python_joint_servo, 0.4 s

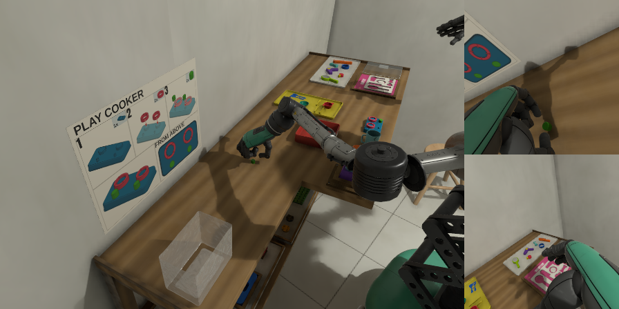R joints 7 59 54 143 68 -90 85, 430 -342 306, 60 48 -64, 69 -72 10, 96, tips 15 -12 123, 21 106 124, 4 106 125, -13 107 122, -28 104 102. L joints 89 63 -81 88 50 -72 71, 628 414 19, -1 -1 -100, -77 -64 1, 15, tips 18 -26 106, 18 -68 108, 6 -43 74, -10 -40 66, -21 -39 60. Torso joints 165. Base. Camera 48 1012 650, 61 -53 -60, -66 -75 0
right.servo_j([0.130, 1.031, 0.950, 2.490, 1.179, -1.566, 1.492])
right.gripper.move(0.096)
right.move_thumb(0.015, -0.012, 0.123)
right.move_index(0.021, 0.106, 0.124)
right.move_middle(0.004, 0.106, 0.125)
right.move_ring(-0.013, 0.107, 0.122)
right.move_little(-0.028, 0.104, 0.102)
left.servo_j([1.554, 1.098, -1.413, 1.527, 0.868, -1.256, 1.234])
left.gripper.move(0.015)
left.move_thumb(0.018, -0.026, 0.106)
left.move_index(0.018, -0.068, 0.108)
left.move_middle(0.006, -0.043, 0.074)
left.move_ring(-0.010, -0.040, 0.066)
left.move_little(-0.021, -0.039, 0.060)
torso.move(0.165)
base.move(0.000, 0.000, 0.000)

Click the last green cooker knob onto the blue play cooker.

left.servo_j([1.537, 1.092, -1.416, 1.513, 0.858, -1.234, 1.239])
left.move_ring(-0.010, -0.041, 0.066)
